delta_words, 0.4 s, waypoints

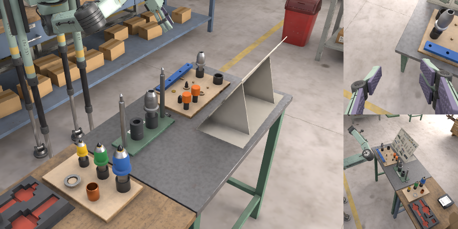R -3 642 1611, 55 83 -12, -21 0 -98, 64. Base. Camera 1633, 1 59 81, 100 -2 0

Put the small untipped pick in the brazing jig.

R right 0 B530500500
